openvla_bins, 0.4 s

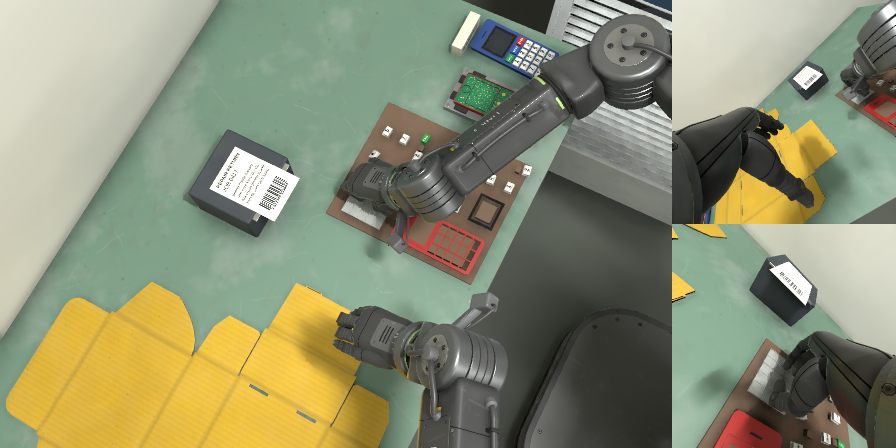R 52 -31 1254, 9 29 95, -84 -49 23, 8, tips 14 25 91, 15 54 92, 5 37 63, -8 34 55, -18 33 50. L 63 139 1002, 10 30 95, 88 43 -22, 81, tips 13 10 103, 18 -89 104, 3 -90 105, -11 -90 102, -24 -88 86. Camera 2010, -9 -30 -95

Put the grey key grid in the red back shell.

128 130 137 128 128 128 25 128 128 128 128 128 128 128 128 128 128 128 128 128 128 128 128 128 128 128 128 128 255 128 128 128 128 128 128 128 128 128 128 128 128 128 128 128
